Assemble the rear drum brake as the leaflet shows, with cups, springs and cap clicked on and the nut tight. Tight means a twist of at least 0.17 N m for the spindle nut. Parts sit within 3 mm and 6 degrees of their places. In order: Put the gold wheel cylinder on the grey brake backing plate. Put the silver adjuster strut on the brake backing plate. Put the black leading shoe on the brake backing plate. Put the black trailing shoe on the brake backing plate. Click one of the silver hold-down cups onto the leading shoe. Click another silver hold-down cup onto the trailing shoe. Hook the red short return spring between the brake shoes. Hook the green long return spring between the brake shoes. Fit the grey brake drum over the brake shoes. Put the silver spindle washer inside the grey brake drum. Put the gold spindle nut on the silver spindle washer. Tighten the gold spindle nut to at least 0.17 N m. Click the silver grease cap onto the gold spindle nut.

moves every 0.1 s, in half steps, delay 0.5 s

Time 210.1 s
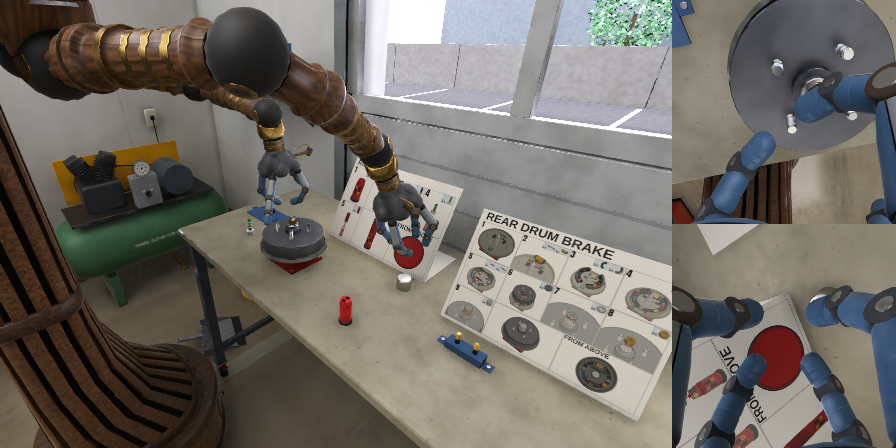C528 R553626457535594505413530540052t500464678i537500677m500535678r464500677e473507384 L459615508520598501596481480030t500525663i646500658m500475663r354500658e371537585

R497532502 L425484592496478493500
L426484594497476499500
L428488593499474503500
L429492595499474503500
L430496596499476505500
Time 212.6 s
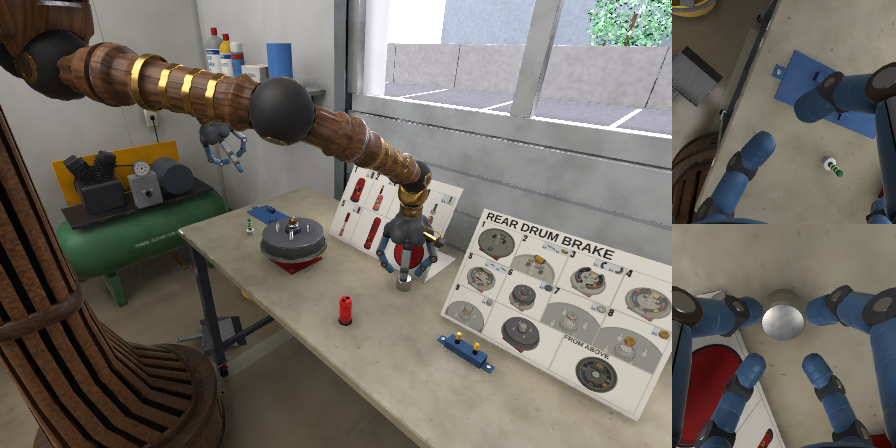C528 R551647459500600500402500522056t500462679i537500678m500538679r463500678e478527401 L399608590536590525582457538030t500525663i646500657m500475663r354500658e286525627

R499522498
R499524498
R499524498
R497520499t500503500i498500500m500497500r502500500e501514521
R497510499t500509500i493500500m500492500r507500500e505508520
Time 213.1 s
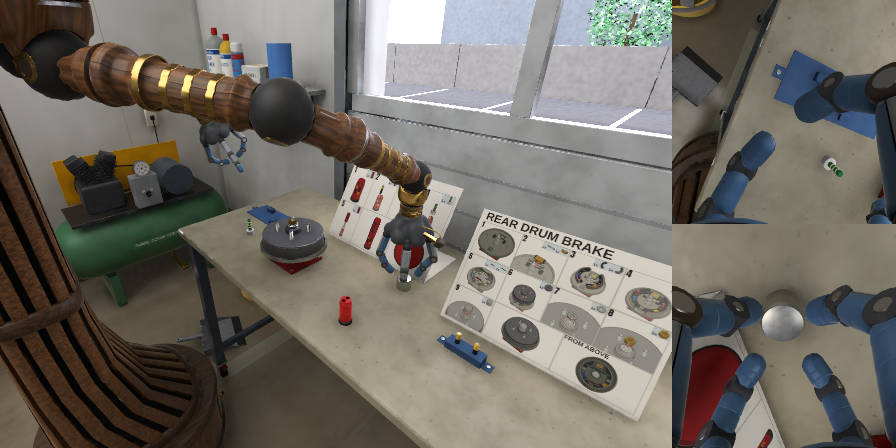C528 R551648459500600500402500522056t500462679i537500678m500538679r463500678e478529402 L399608590536590525582457538030t500525663i646500657m500475663r354500658e286525627

R497502499t500512500i489500500m500488500r511500500e504508514
Rt500510500i489500500m500489500r511500500e501510509
Ri495500500m500494500r505500500
Rt500505497i495500497m500492496r506500497
Rt500514492i482500490m500479489r519500490 L497500499
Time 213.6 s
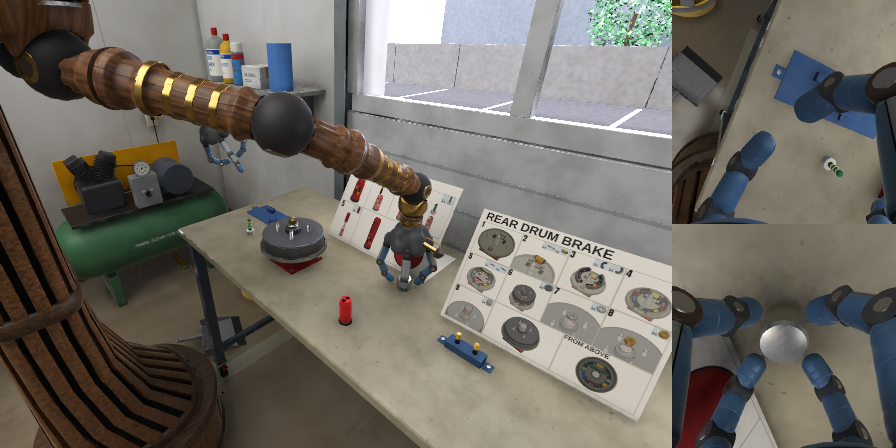C528 R551655459500600500402500522053t500464679i537500679m500537679r463500679e478533404 L399608590536590525582457538030t500525663i646500657m500475663r354500658e286525627

Rt500522487i471500483m500469481r530500482
Rt500524486i468500481m500466479r532500480
R498488501t500525486i467500480m500464477r534500479
R497476499
R492460502i468499480
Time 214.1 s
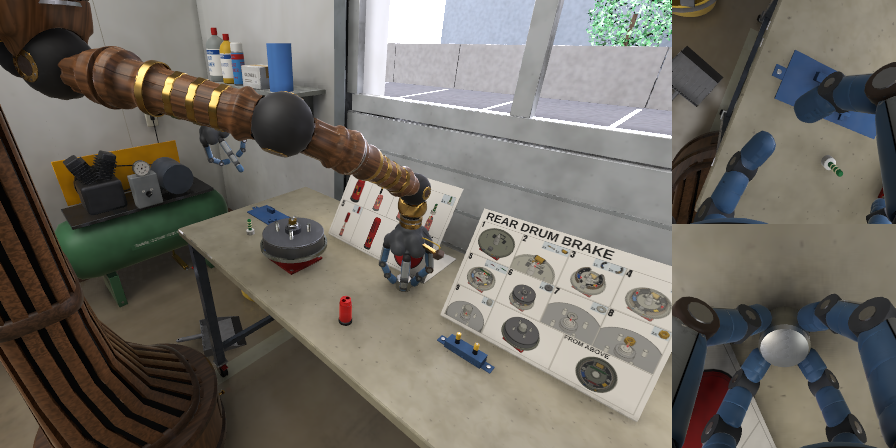C528 R551655459500600500402500522037t500472680i528500679m500529680r471500679e477533404 L399608590536590525582457538030t500525663i646500657m500475663r354500658e286525627

R483446506500500496500
R473440509502500487500e500440465
R463440513505500478500
R457440514507502473500
R453442515507502470500
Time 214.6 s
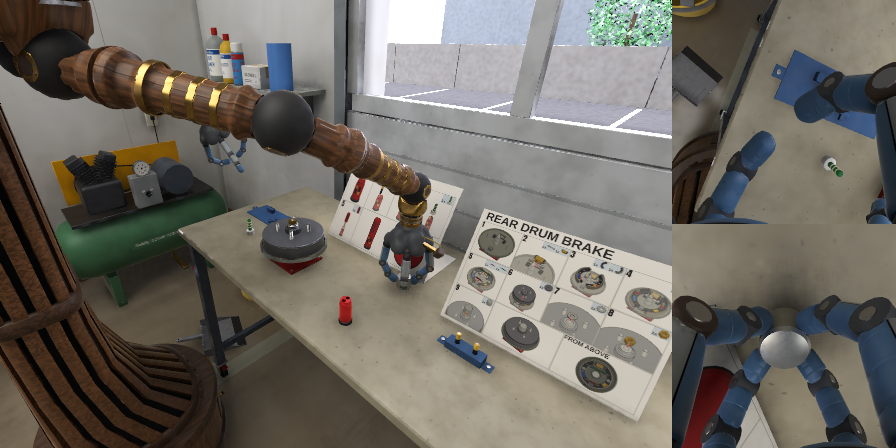C528 R551653459500600500402500522035t500474678i527501678m499528679r472500678e477530402 L399608590536590525582457538030t500525663i646500657m500475663r354500658e286525627

R448446518509500469500
R442452521511500468500
R439452523510500466500
R426448528511502472500
R408444537513502483500
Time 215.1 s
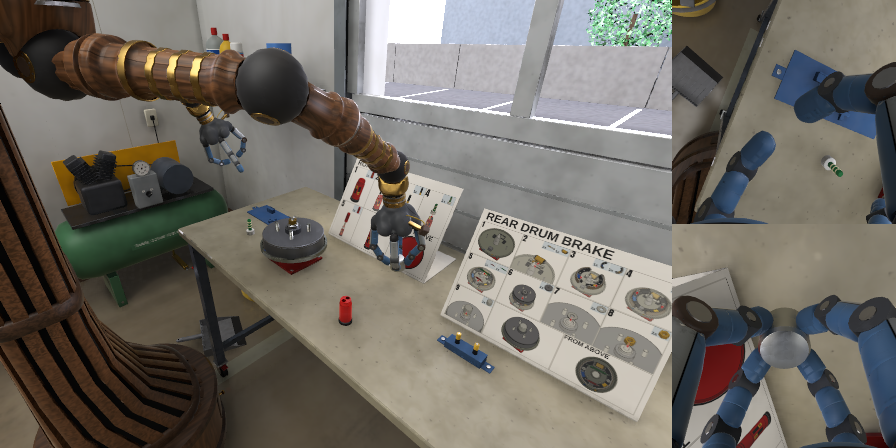C528 R544637462519598503404518523035t500474678i527500678m500528679r472500678e475510388 L399608590536590525582457538030t500525663i646500657m500475663r354500658e286525627

R396448544511500491500e492498486
R391454547507500500500e500494500
R389464549506500513500e508490521
R387474550500502523500e517482536
R394482548493502535500e521506543
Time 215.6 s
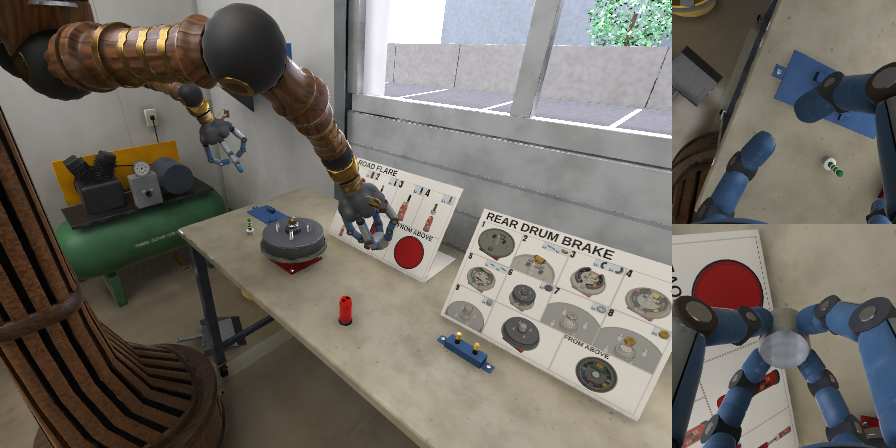C528 R527623469546588512413542526035t500474678i527500678m500528679r472500678e469504376 L399608590536590525582457538030t500525663i646500657m500475663r354500658e286525627

R400488547486502546500e523546542
R398492548482500551500e528554558
R394498548480500547500m501464477r534502479e535534584
R401506546481500537500e533524590 Le503498501
R433518532487500522500e523524565
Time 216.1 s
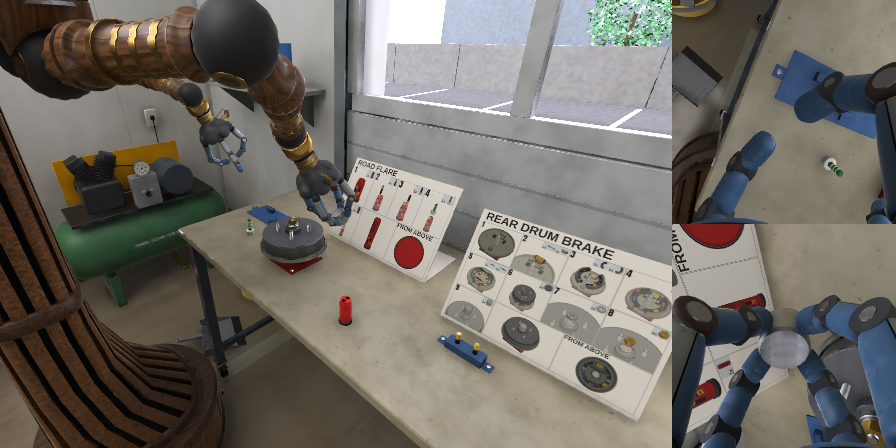C528 R497612483539591516410533529035t500474678i527500678m499528679r472500678e470502379 L399608590536590525582457538030t500525663i646500657m500475663r354500658e286525627

R463524516
R484510505
hold
hold
hold
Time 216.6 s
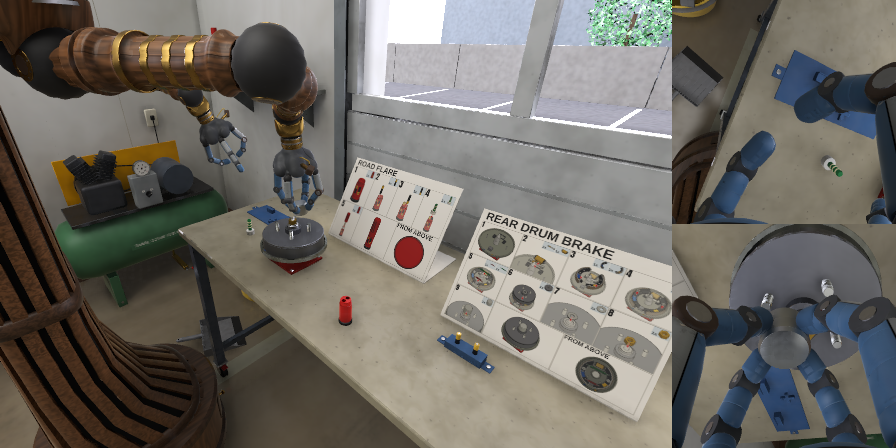C528 R470613495502600501404502528035t500474678i527500678m500528679r472500678e478511396 L399608591536590525582457538030t500525663i646500657m500475663r354500658e286525627

R498500501
hold
R498502501
R499502498
R499500498
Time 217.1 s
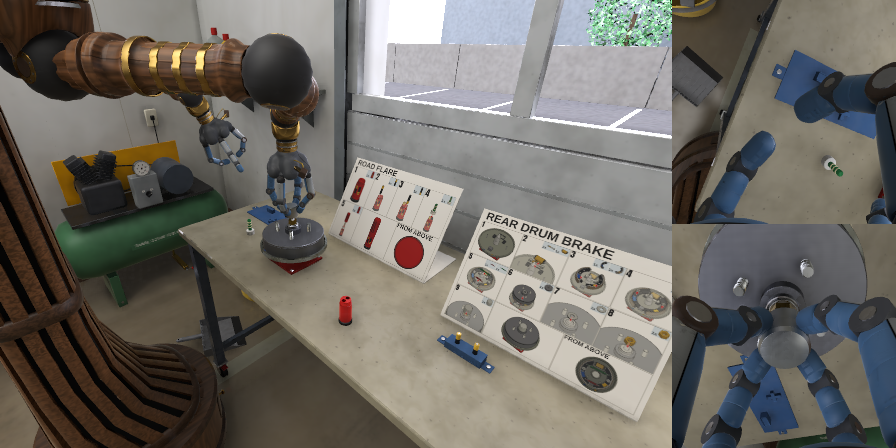C528 R467615496500600500404500528035t500474678i527500678m500528679r472500678e478512397 L399608590536590525582457538030t500525663i646500657m500475663r354500658e286525627

hold
hold
R497500499
R500502500501500502500
R500506500
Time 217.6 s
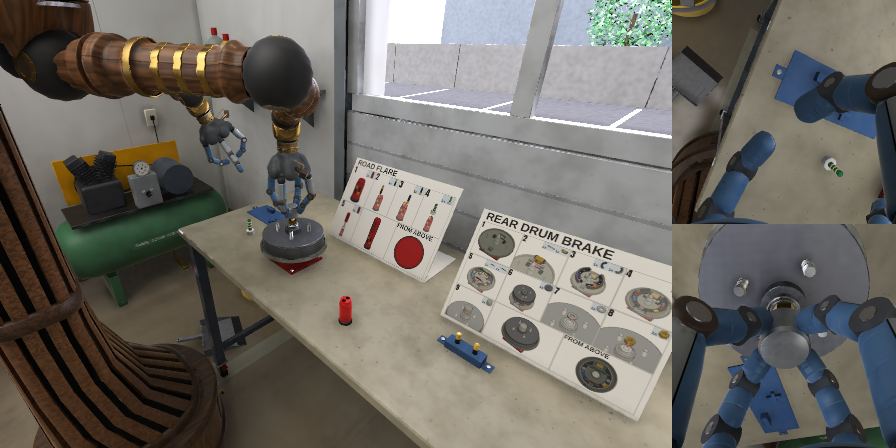C528 R467616496500600500404500528035t500474678i527500678m500528679r472500678e478513397 L399608590536590525582457538030t500525663i646500657m500475663r354500658e286525627

R499508498
R499508498502500499500
R497508499
R497508499
R497508499
R497508499
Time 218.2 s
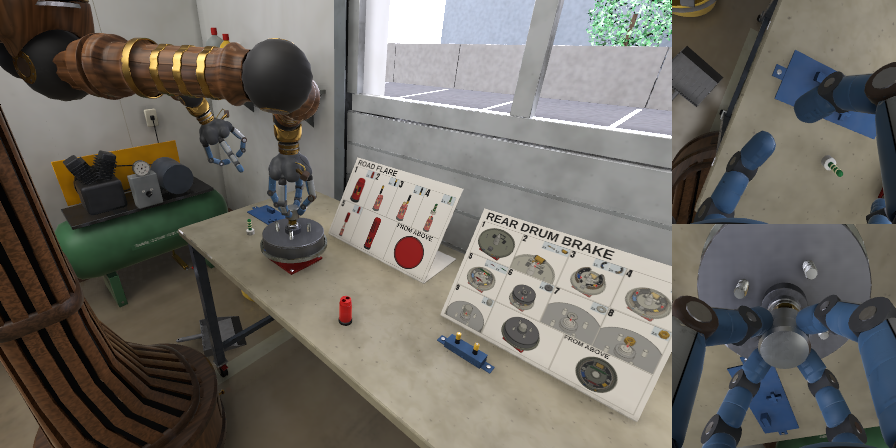C528 R467618496499600500404499527035t500474678i527500678m500528679r472500678e478514397 L399608590536590525582457538030t500525663i646500657m500475663r354500658e286525627

R497508499
R497508499
R497508499i468498481m501464477
R499508498
R499508498
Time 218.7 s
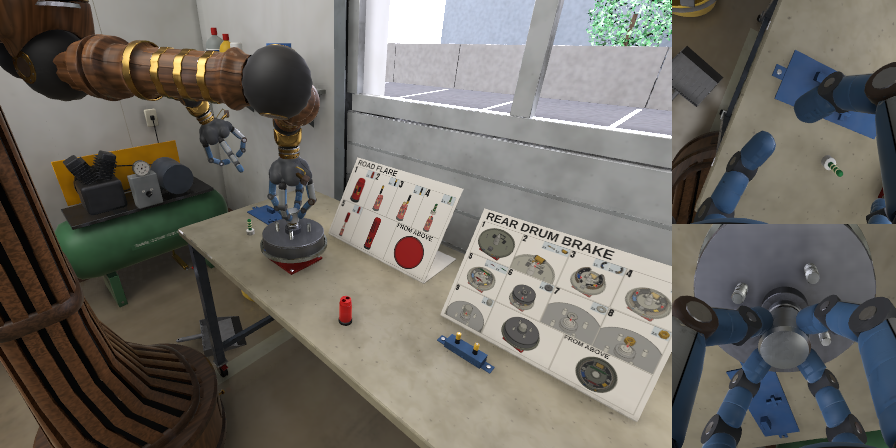C528 R467620496500600501404499527035t500474678i527500678m500528679r472500678e478516397 L399608590536590525582457538030t500525663i646500657m500475663r354500658e286525627

R497508499
R497508499
R497504499
hold
hold
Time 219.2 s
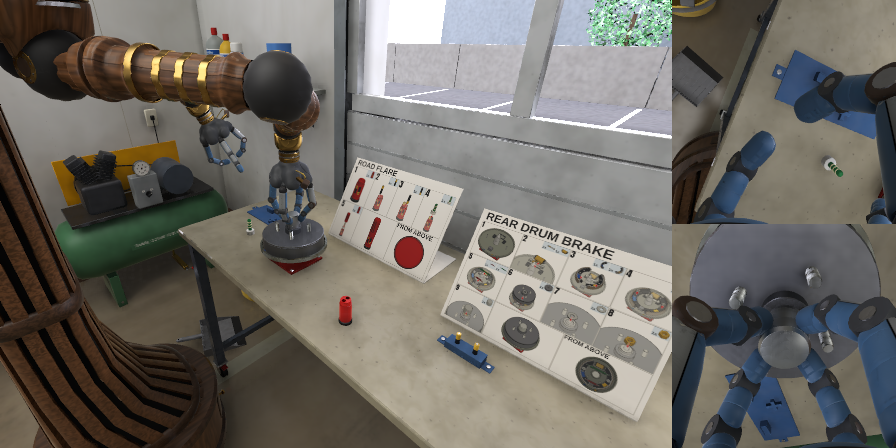C528 R468623496500600501404499528035t500474678i527500678m500528679r472500678e478518397 L399608590536590525582457538030t500525663i646500657m500475663r354500658e286525627

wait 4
R497500499t500529482i462499475m500457471r540501473
R497506499t500530481i460499473m500456469r541501471
R497508499t500531481m500456468r542501471
R497508499
R497514499t500531480i459499471m500455467r542500470
R497516499
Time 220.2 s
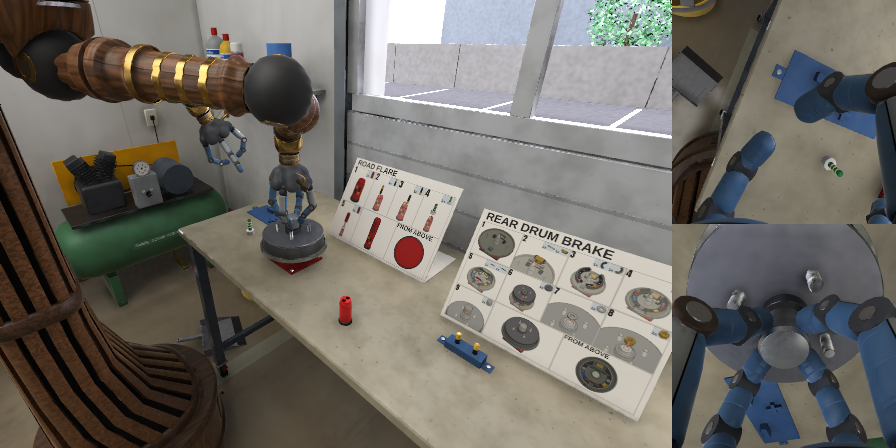C528 R467625496500600501404499528035t500474678i527500678m500528679r473500678e478519397 L399608590536590525582457538030t500525663i646500657m500475663r354500658e286525627

Ri457500470m500455468r543500470
Rt500533478i456500468m500454466r544500468
Rm500453465r545500467
hold
Rt500534478i455500467
